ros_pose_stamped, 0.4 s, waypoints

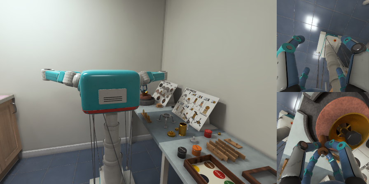R 464 -439 160, -1 -1 -100, -29 -96 1, 17, tips 0 -15 122, 15 0 122, 0 15 122, -15 0 122. L 332 202 169, 1 0 -100, 85 -52 1, 106, tips 0 60 123, 60 0 123, 0 -59 123, -60 0 123. Base. Camera -1020 111 532, 92 -30 -23, -31 -95 2
right_pose: {position: {x: 0.4645, y: -0.4390, z: 0.1597}, orientation: {x: 0.989, y: -0.146, z: -0.003, w: 0.004}}
right_gripper: {position: 0.0170}
right_thumb: {thumb_x: 0.0000, thumb_y: -0.0151, thumb_z: 0.1218}
right_index: {index_x: 0.0153, index_y: 0.0000, index_z: 0.1222}
right_middle: {middle_x: 0.0000, middle_y: 0.0154, middle_z: 0.1218}
right_ring: {ring_x: -0.0151, ring_y: 0.0000, ring_z: 0.1217}
left_pose: {position: {x: 0.3318, y: 0.2020, z: 0.1693}, orientation: {x: 0.872, y: 0.489, z: 0.005, w: 0.003}}
left_gripper: {position: 0.1058}
left_thumb: {thumb_x: 0.0000, thumb_y: 0.0599, thumb_z: 0.1234}
left_index: {index_x: 0.0600, index_y: 0.0000, index_z: 0.1231}
left_middle: {middle_x: 0.0000, middle_y: -0.0593, middle_z: 0.1230}
left_ring: {ring_x: -0.0598, ring_y: 0.0000, ring_z: 0.1229}
base: {forward: 0.0000, left: 0.0000, turn_left: 0.000}

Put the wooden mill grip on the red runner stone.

right_pose: {position: {x: 0.4511, y: -0.4813, z: 0.1605}, orientation: {x: 0.989, y: -0.147, z: -0.005, w: 0.005}}
right_gripper: {position: 0.0024}
right_thumb: {thumb_x: 0.0000, thumb_y: -0.0028, thumb_z: 0.1148}
right_index: {index_x: -0.0015, index_y: 0.0010, index_z: 0.1132}
right_middle: {middle_x: 0.0020, middle_y: 0.0004, middle_z: 0.1138}
right_ring: {ring_x: -0.0001, ring_y: 0.0010, ring_z: 0.1127}
left_pose: {position: {x: 0.3312, y: 0.2013, z: 0.1698}, orientation: {x: 0.872, y: 0.489, z: 0.005, w: 0.003}}
left_gripper: {position: 0.1065}
left_thumb: {thumb_x: 0.0000, thumb_y: 0.0601, thumb_z: 0.1237}
left_index: {index_x: 0.0601, index_y: 0.0000, index_z: 0.1226}
left_middle: {middle_x: 0.0000, middle_y: -0.0596, middle_z: 0.1230}
left_ring: {ring_x: -0.0602, ring_y: 0.0000, ring_z: 0.1223}
base: {forward: -0.0001, left: 0.0000, turn_left: 0.000}
